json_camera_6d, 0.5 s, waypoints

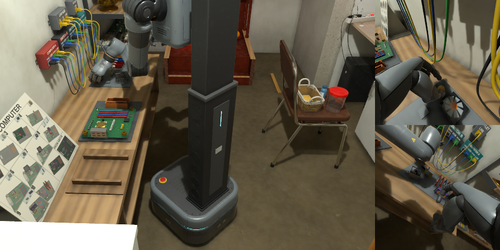R -166 -456 1814, 0 80 60, -100 -3 4, 16, tips 17 24 108, 26 69 109, 6 44 75, -13 40 66. L -510 -255 1735, -41 54 74, 38 -63 67, 13, tips 17 -26 124, 25 -67 125, 6 -44 74, -13 -40 66. Base. Camera 872, 0 -80 -60
{"right": {"position": [-0.166, -0.456, 1.814], "rotation": [-0.053, 0.598, -0.799, -0.999, -0.029, 0.044], "gripper": 0.016, "thumb": [0.017, 0.024, 0.108], "index": [0.026, 0.069, 0.109], "middle": [0.006, 0.044, 0.075], "ring": [-0.013, 0.040, 0.066]}, "left": {"position": [-0.510, -0.255, 1.735], "rotation": [-0.828, -0.558, -0.056, 0.380, -0.633, 0.675], "gripper": 0.013, "thumb": [0.017, -0.026, 0.124], "index": [0.025, -0.067, 0.125], "middle": [0.006, -0.044, 0.074], "ring": [-0.013, -0.040, 0.066]}, "base": [0.000, 0.000, 0.000]}

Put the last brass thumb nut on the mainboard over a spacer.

{"right": {"position": [-0.165, -0.456, 1.814], "rotation": [-0.053, 0.599, -0.799, -0.999, -0.030, 0.044], "gripper": 0.016, "thumb": [0.017, 0.023, 0.107], "index": [0.026, 0.069, 0.109], "middle": [0.006, 0.044, 0.074], "ring": [-0.013, 0.041, 0.066]}, "left": {"position": [-0.508, -0.254, 1.740], "rotation": [-0.824, -0.564, -0.055, 0.381, -0.623, 0.683], "gripper": 0.018, "thumb": [0.017, -0.023, 0.124], "index": [0.025, -0.070, 0.125], "middle": [0.006, -0.044, 0.075], "ring": [-0.013, -0.040, 0.067]}, "base": [0.000, 0.000, 0.000]}
